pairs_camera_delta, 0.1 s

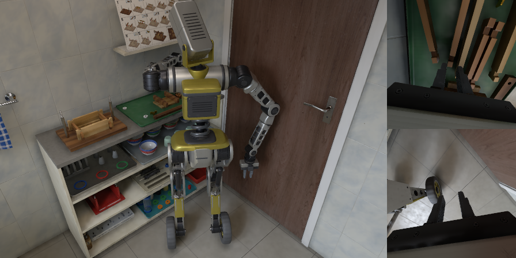R 348 301 1869, 0 84 55, 99 -6 9, 30. L -114 -297 2028, 0 84 54, 64 42 -65, 22. Base. Camera 1743, 0 -84 -55

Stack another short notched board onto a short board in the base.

R: position x=+0 y=+0 z=+0 | L: position x=-1 y=+1 z=+6 rotation rx=+0.5 ry=+0.1 rz=-0.1 | base forward=+0 left=+0 turn_left=+0.0
